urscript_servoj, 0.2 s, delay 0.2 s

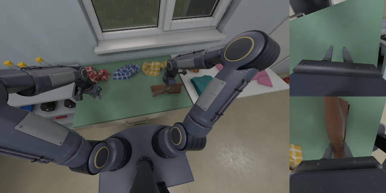R joints 9 27 6 108 -32 48 -72, 433 -256 826, -1 0 -100, -100 0 1, 32. L joints -13 19 -16 113 -20 50 -9, 401 243 872, 0 0 -100, 34 94 0, 30. Torso joints 435. Base. Head -10 60. Camera 37 -12 1432, 49 -9 -87, -18 -98 0
servoj([0.1581, 0.4765, 0.1025, 1.8884, -0.5501, 0.8379, -1.2504]) # right
rq_move(181) # right
servoj([-0.2319, 0.3240, -0.2813, 1.9703, -0.3422, 0.8768, -0.1645]) # left
rq_move(185) # left
set_torso([0.435])
set_base([0.000, 0.000, 0.0000])
set_head([-0.1784, 1.0511])

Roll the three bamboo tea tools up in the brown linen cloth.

servoj([0.1579, 0.4776, 0.1033, 1.8841, -0.5498, 0.8382, -1.2514]) # right
rq_move(189) # right
set_base([0.000, 0.000, -0.0005])
